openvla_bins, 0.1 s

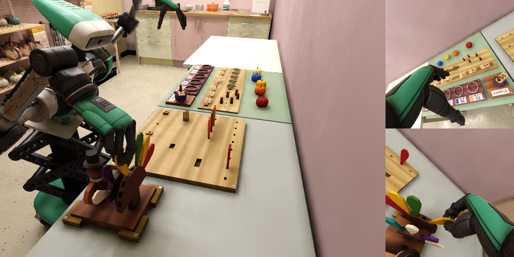R -153 60 517, -1 92 40, 96 13 -26, 1, tips 14 38 124, 24 53 125, 6 54 125, -10 43 56, -22 42 51. L -102 -484 1164, -2 86 52, -100 -1 -2, 96, tips 15 12 123, 21 -106 124, 4 -106 125, -13 -107 122, -28 -104 102. Base. Camera 502, 2 -86 -52

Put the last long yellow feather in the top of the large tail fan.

129 127 129 125 128 128 0 128 128 128 128 128 128 128 128 128 128 128 128 128 128 128 128 128 128 128 128 128 255 128 128 128 128 128 128 128 128 128 128 128 128 128 128 128 128 128 128
